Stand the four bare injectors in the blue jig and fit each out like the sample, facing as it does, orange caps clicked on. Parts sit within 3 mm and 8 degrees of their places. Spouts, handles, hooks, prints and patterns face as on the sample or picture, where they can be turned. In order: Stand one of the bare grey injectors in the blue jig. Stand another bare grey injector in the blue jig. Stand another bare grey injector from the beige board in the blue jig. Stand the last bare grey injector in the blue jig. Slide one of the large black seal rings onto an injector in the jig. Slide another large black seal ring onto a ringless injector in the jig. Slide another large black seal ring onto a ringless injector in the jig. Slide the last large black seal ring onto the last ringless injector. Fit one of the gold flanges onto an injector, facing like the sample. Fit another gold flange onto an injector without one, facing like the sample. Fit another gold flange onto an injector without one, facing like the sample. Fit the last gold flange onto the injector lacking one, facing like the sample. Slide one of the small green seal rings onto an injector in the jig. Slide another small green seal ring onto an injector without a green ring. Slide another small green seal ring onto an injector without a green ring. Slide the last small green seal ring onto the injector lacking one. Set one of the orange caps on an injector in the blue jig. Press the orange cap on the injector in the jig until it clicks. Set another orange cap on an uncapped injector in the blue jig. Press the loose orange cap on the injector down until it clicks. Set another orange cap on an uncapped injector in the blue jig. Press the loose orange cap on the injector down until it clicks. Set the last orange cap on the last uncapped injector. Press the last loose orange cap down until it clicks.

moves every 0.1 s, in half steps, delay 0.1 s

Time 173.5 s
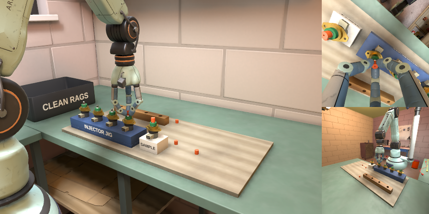C519 R472572446500600500413500549005t500488646i509505646m491505645e440450390

Rt500498500i502501500m498501500
Rt500496500i503502500m497502500
Rt500496500i503502499m497502499
hold
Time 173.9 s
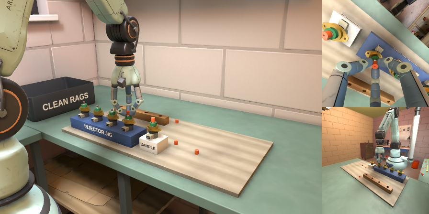C519 R472572446500600500413500549012t500485646i512507646m489506646e440450390

Rt500499500i503502500m497502500
Rt500499501i503502501m497502501
R500488500m497502501
R501472501
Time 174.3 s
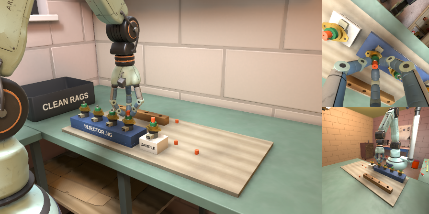C519 R472572446500600500413500549019t500482646i515509646m485508646e440451390

R501472501t500499500
Ri501500500
R500498500
hold
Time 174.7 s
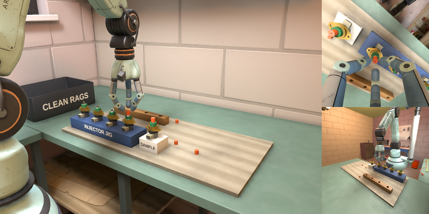C519 R472568446500600500413500549021t500481647i516509647m484509646e439449388

Rt500501500i499500500
Rt500505500i496498500m504498500
hold
Rt500505500i496497500m504498500
Rt500505500i496497500m504497500
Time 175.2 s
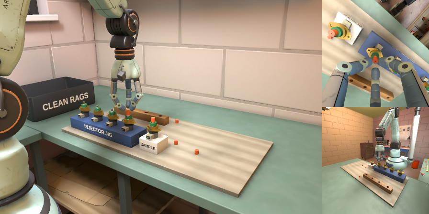C519 R472568446500600500413500549014t500485647i513508647m487508646e439449387

Rt500505500i496497500m504498500
Rt500505500i495498500m504497500
Rt500505500i495498500m504497500
Rt500505500i495497500m504497500
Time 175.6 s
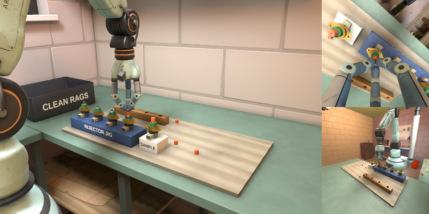C519 R472568446500600500413500549003t500491647i508505647m491505647e439449388

R500506500i496497500m505498500
R500512500t500504498i496497497m504498498
R501518501t500506497i493496496m506496496
R501522501t500506497m506496496
